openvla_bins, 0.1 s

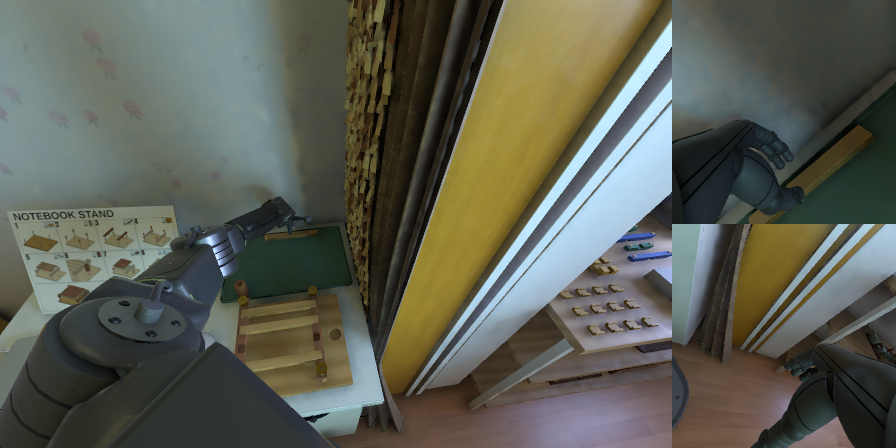R 312 678 540, -3 77 63, 31 -60 74, 81, tips 13 -10 103, 18 89 104, 3 90 105, -11 90 102, -24 88 86. L -162 14 947, -1 68 73, 14 73 -67, 28, tips 13 -19 104, 20 -59 105, 5 -59 105, -8 -34 55, -18 -33 50. Base. Head 35 45. Camera 1474, 0 -71 -70

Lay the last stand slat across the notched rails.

128 128 128 128 128 128 255 128 128 128 128 128 128 128 128 128 128 128 128 128 128 128 128 131 130 128 128 128 88 128 128 128 128 128 128 128 128 128 128 128 128 128 128 128 128 128 128 128 128
